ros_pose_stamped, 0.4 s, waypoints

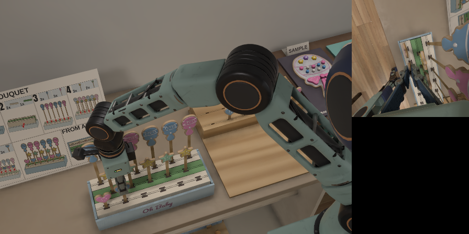R 378 445 153, 1 0 -100, 100 0 1, 8. Base. Camera -210 452 1095, 62 -18 -76, -32 -95 -3
pose: {position: {x: 0.3777, y: 0.4447, z: 0.1531}, orientation: {x: 0.706, y: 0.708, z: 0.002, w: 0.003}}
gripper: {position: 0.0076}
base: {forward: 0.0000, left: 0.0000, turn_left: 0.000}

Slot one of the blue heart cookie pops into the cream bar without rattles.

pose: {position: {x: 0.3773, y: 0.4445, z: 0.1433}, orientation: {x: 0.706, y: 0.708, z: 0.002, w: 0.003}}
gripper: {position: 0.0068}
base: {forward: -0.0001, left: -0.0001, turn_left: 0.000}
